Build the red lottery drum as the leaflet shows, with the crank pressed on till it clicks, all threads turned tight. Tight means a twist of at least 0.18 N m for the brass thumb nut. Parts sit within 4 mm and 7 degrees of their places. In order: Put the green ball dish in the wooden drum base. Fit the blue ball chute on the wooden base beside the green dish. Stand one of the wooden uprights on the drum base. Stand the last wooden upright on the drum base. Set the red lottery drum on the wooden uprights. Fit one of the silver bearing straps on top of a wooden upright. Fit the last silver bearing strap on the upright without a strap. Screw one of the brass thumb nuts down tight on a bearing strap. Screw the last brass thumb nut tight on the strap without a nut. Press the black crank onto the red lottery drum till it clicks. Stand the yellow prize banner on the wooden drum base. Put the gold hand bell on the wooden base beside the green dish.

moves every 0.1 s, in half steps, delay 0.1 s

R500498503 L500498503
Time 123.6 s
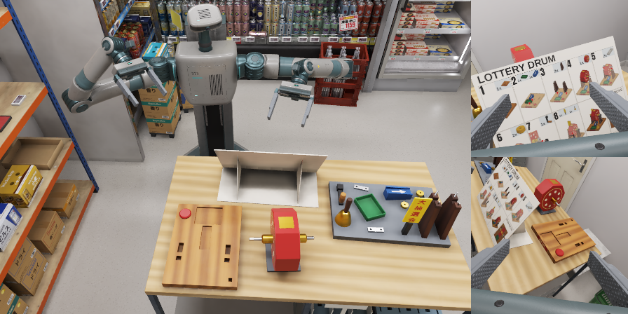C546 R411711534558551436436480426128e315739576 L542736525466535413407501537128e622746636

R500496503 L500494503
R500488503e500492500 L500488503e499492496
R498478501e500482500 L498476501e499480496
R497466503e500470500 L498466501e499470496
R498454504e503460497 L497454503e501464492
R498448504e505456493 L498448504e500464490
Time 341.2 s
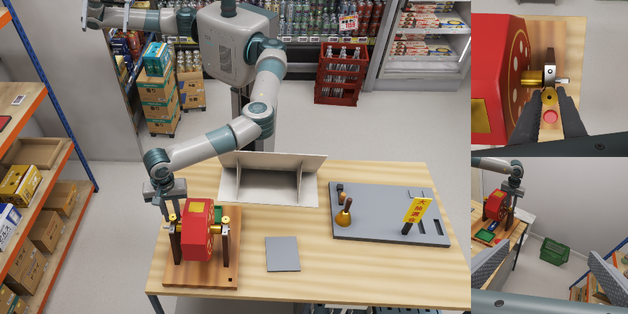C546 R376653559500551414403480488128e332680655 L439752423501600500400501499025e512684468

L503498503503634500500
L503498503501634502500
L503498503501636502500
L503498503503636500500
L501498504503636500500
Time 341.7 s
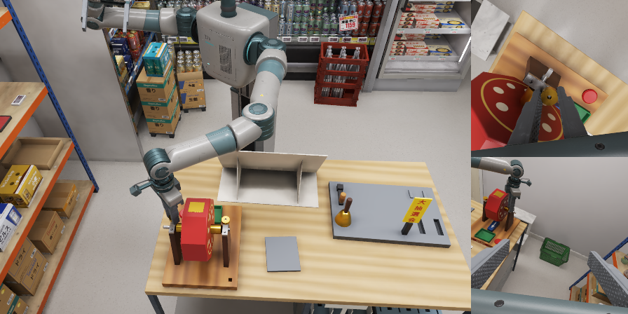C546 R376653559500551414403480488128e332680655 L439752423501600500455501589025e512685468

L501498504503636500500
L501498504503636500500
L503498503503636500500
L503498503503634500500e486500501
L503498503503634500500
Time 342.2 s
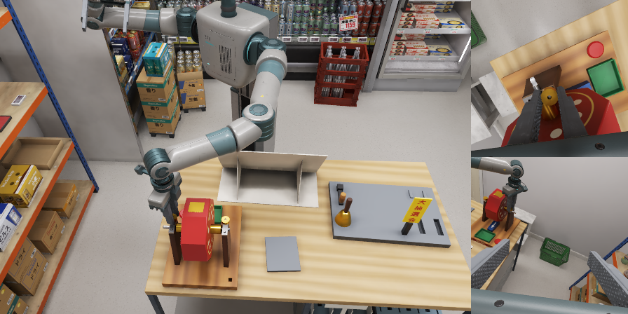C546 R376653558500551414403480488128e332680655 L439752423500600499543500590025e512685468

L503498503502636499500
L504498505502636499500
L504498505502636499500
L504498505502636499500
L503498503502636499500
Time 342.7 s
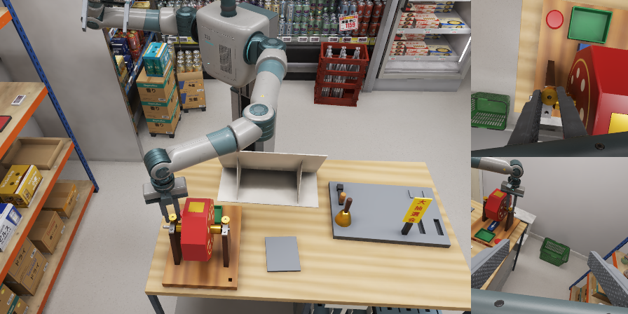C546 R375653558500551414403480488128e332680655 L439752423500600500599500512025e513685468

L503498503502636499500
L503498503502628499510
L503498503502590499500
L503498503
hold
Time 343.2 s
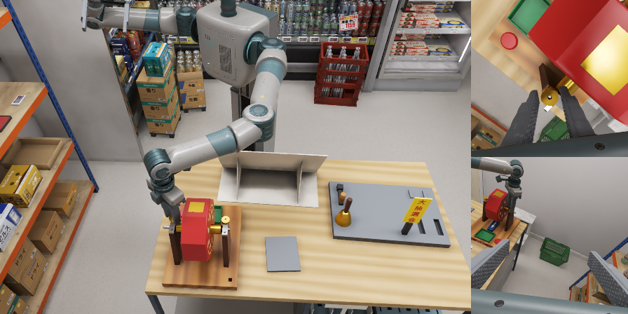C546 R376653559500551414403480488128e332680655 L439752423500600500568500427035e512686468

L503498503499496498500
L503498503499456498500
L503498503499412498500
L501498502498380501500
L501498502498368501500e490498500
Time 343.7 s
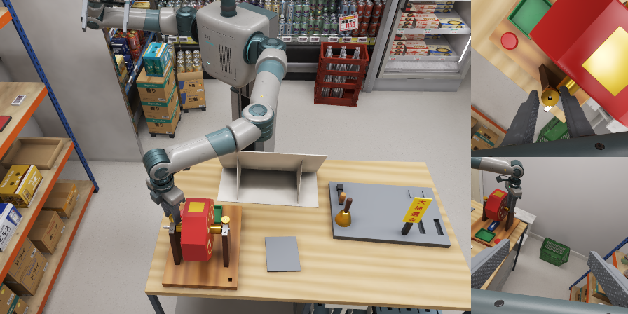C546 R376653559500551414403480488128e332680655 L439752423501600500584499446035e512686468

L501498502498366501500
L504496502500364500500
L503498503500364500500
L503498503500364500500
L501498502499366498500
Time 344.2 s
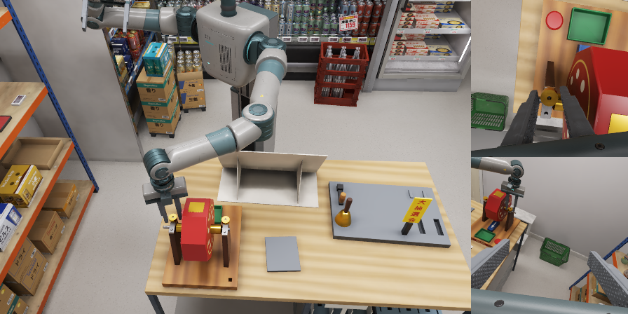C546 R376653559500551414403480488128e332680655 L439752423501600500595499532035e512685468

L501498502497366500500
L501498502497364500500
L503498503498364501500e496494501
L504498502498364501500
L504498502500364500500
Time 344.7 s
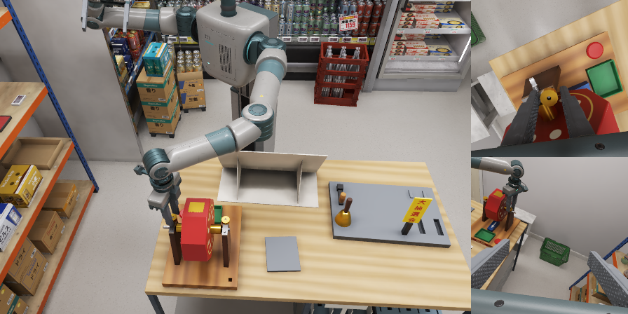C546 R375653559500551414403480488128e332680655 L439752423501600500513500599035e512684468

L501498502500364500500
L501496502500364500500
L501498502497366500500
L503498503497366500500
L503498503499364498500
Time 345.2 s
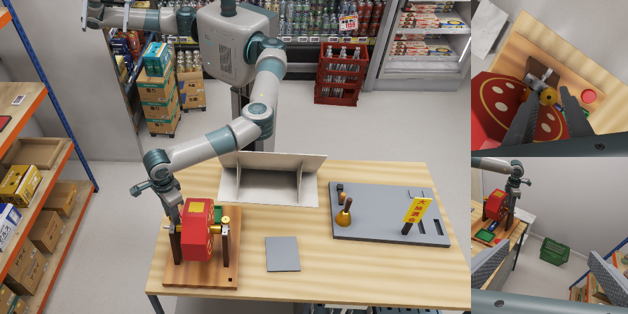C546 R375653559500551414403480488128e332680655 L439752423501600501429500571035e512684468

L504496502500364500500
L501498502500364500500
L501498502497364500500
L501498502499364498500
L503498503499366498500
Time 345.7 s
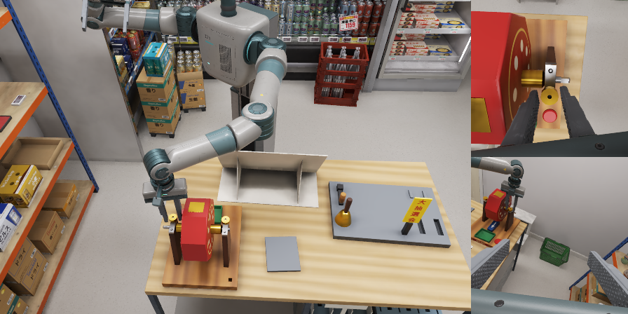C546 R376653559500551414403480488128e332680655 L439752423501600500403501478035e512684468

L503498503500366500500e488494502
L503498503498364501500
L503498500497364500500
L501498502499372498500
L501498502500410500500
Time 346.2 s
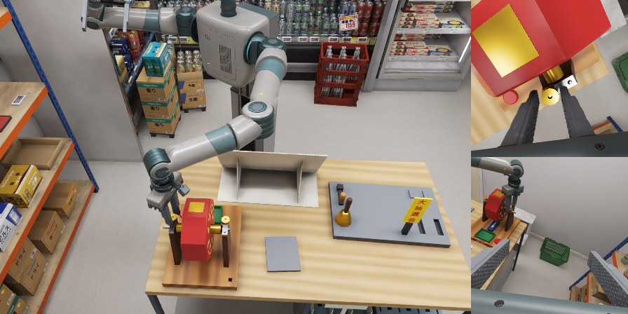C546 R376653559500551414403480488128e332680655 L439752423501600500477500403035e512683468

L501498502500452500500
hold
L503498503500498500484
hold
L503498503
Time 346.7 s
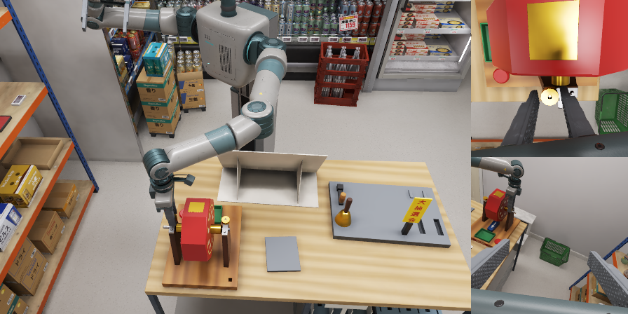C546 R376653559500551414403480488128e332680655 L439752423501600500507500400026e512683468

L503498503500500500500
hold
L503498503500500500490
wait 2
L503498503500544500500
L503498503500590500500
L503498503501624502500
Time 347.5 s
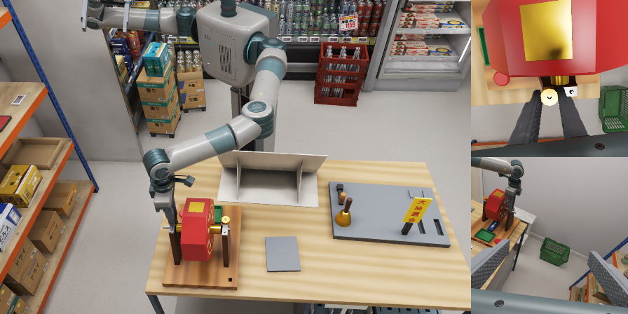C546 R376653559500551414403480488128e332680655 L439752423501600500485500401025e512683468

L503498503501632502500
L503498503503634500500
L503498503503636500500
L503498503503636500500
L503498503501636502500
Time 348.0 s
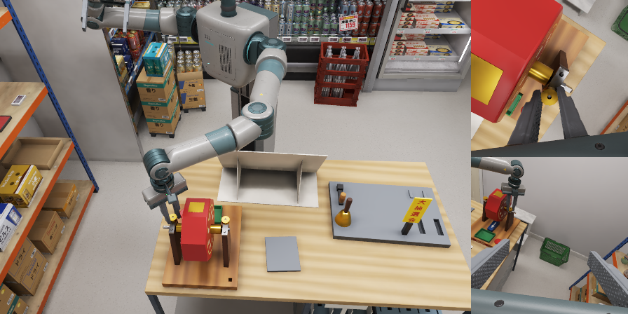C546 R376653559500551414403480488128e332680655 L439752423501600500413501450025e512684468

L503498503501636502500
L503498503501636502500
L503498503503636500500
L503498503503636500500
L503498503503636500500
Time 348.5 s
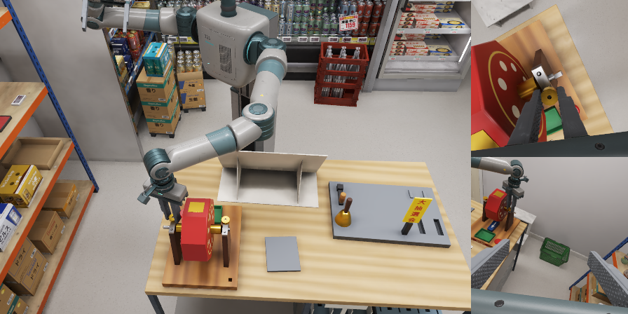C546 R376653559500551414403480488128e332680655 L439752423501600500412501547025e512684468

L501498504501636502500
L501498504503636500500
L501498504503636500500e487498503
L503498503503636500500
L503498503503636500500
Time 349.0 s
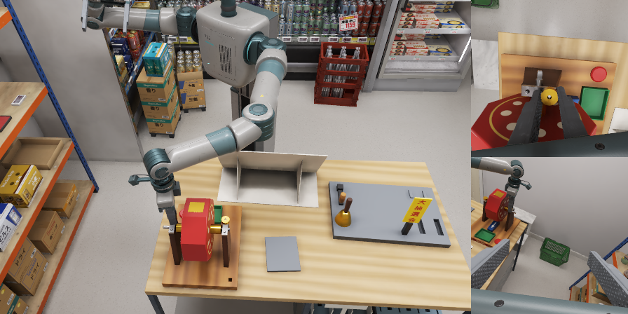C546 R376653558500551414403480488128e332680655 L439752423501600500494501600025e512685468

L503496503503636500500
L501496504503634500500
L501496504503634500500
L501496504502636499500
L504496505502636499500
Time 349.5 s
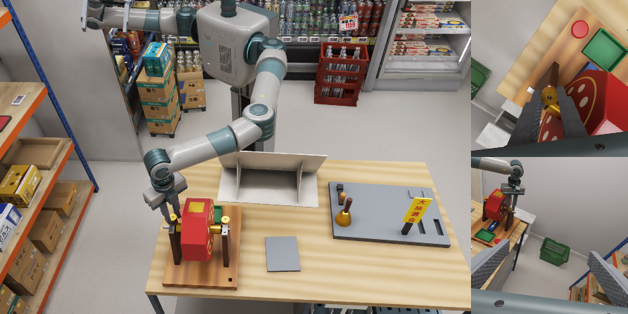C546 R376653558500551414403480488128e332680655 L439752423500600500587500550025e512685468

L504496505502636499500
L504496505502636499500
L503496503502636499500
L503496503502636499500
L503496503502628499510
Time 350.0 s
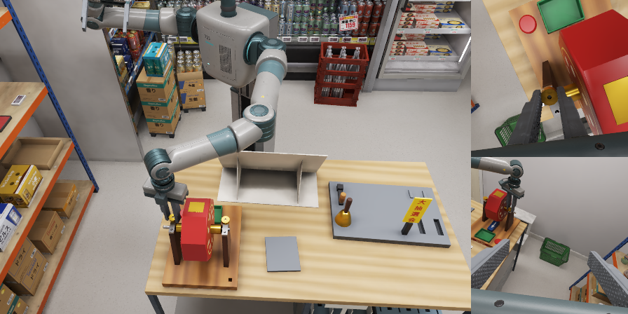C546 R376653558500551414403480488128e332680655 L439752423500600500593500462025e513685468

L503496503502590499500
L503498503502548499500
hold
L503500503500496500500
L503498503499454498500
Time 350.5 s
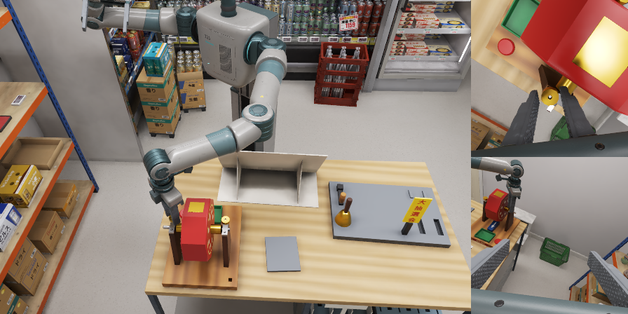C546 R375653559500551414403480488128e332680655 L439752423500600501563500422035e512686468

L503498503499412498500
L501496502499380498500e487496503
L501498502498368501500
L501498502498366501500
L504500502498364501500
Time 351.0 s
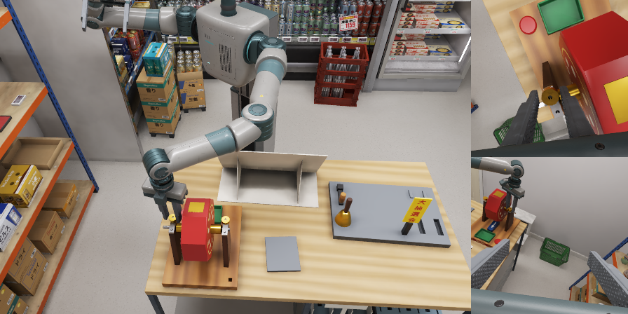C546 R375653559500551414403480488128e332679655 L439752423501600500598499482035e511685468

L503498500500364500500
L503498500500364500500
L501498502500366500500
L503498503499366498500e490492503
L503496503499364498500
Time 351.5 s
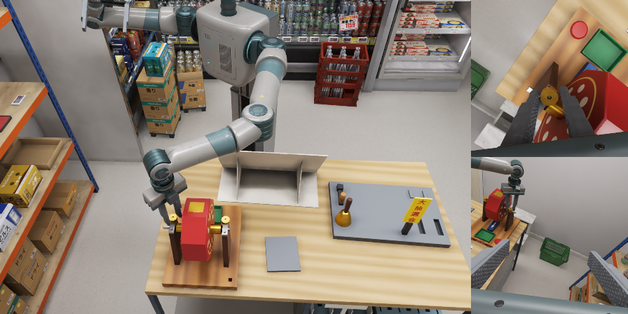C546 R375653559500551414403480488128e332680656 L439752423501600501568499574035e512685468

L503496503497364500500
L501496502498364501500
L501498502498366501500
L503498500500364500500
L503498503499364498500
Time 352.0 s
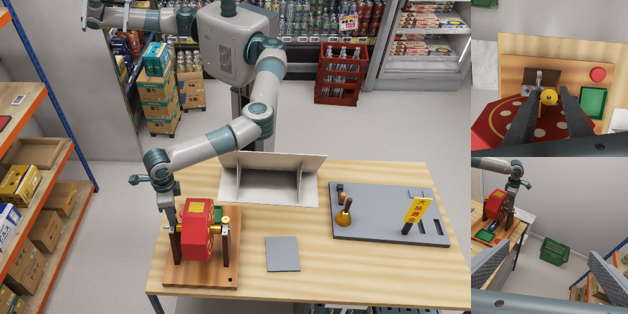C546 R376653559500551414403480488128e332680655 L439752423500600500474500596035e512684468

L503498503499364498500
L503498503497366500500
L503498503498366501500
L501498502498364501500
L501498502500364500500
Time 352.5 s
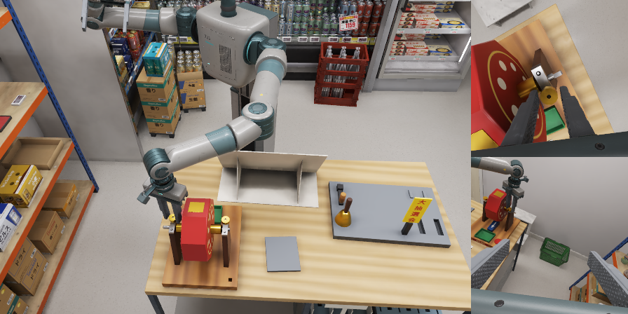C546 R376653559500551414403480488128e332680655 L439752423500600500402500519035e512684468

L503498500500364500500
L503498503499364498500
L503498503499364498500
L503498503499366498500
L503498500500366500500e490492503
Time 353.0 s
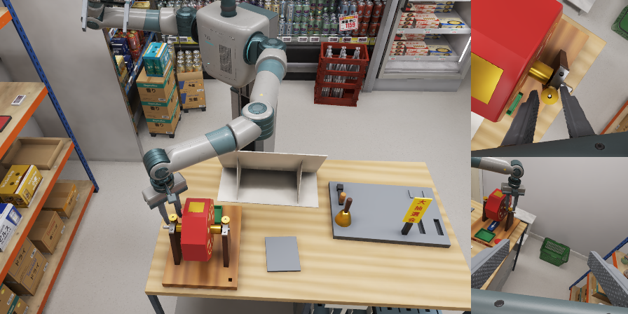C546 R375653559500551414403480488128e332680655 L439752423501600500425501434035e512684468

L501498502498366501500
L501498502498372501500
L503498503500408500500
hold
hold
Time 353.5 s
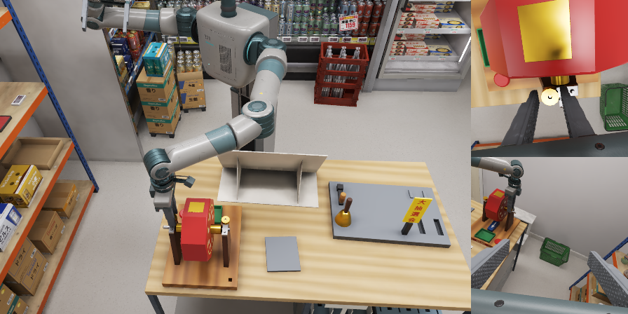C546 R376653559500551414403480488128e332680655 L439752423500600500503500400035e512682468

L501498502500498500484
hold
hold
hold
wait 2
L503498503500544500490
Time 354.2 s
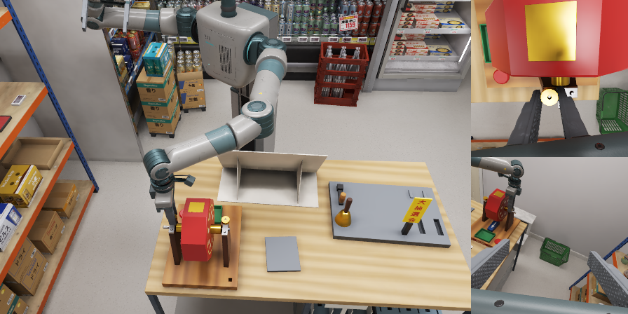C546 R376653559500551414403480488128e332680655 L439752423501600501506500400026e512682468

L503498503500590500500
L503498503500624500500
L503498503500632500500
L503498503501634502500
L503498503501634502500
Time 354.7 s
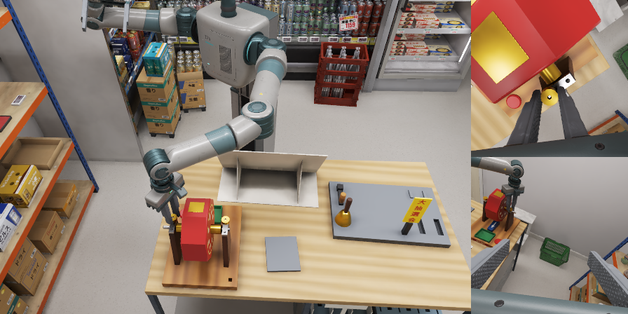C546 R376653558500551414403480488128e332680655 L439752423501600500439501421026e512683468

L501498504501636502500
L501498504500636500500
L501498504500636500500
L503498503502636499500
L503498503503636500500
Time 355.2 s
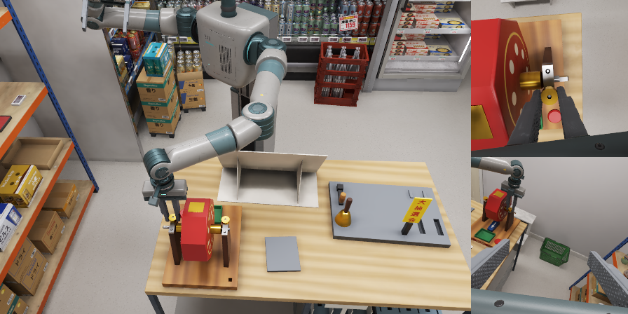C546 R376653559500551414403480488128e332680655 L439752423501600500402501519025e512684468

L503498503503634500500
L503498503501634502500
L503498503501636502500
L503496503503636500500
L501496504503636500500
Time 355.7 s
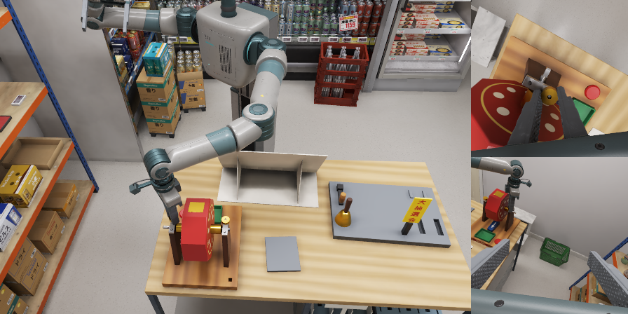C546 R376653558500551414403480488128e332680655 L439752423501600500455501589025e512685468

L501496504503634500500
L501496504503636500500
L501496504503636500500e490500503
L501496504503636500500
L501496504503634500500
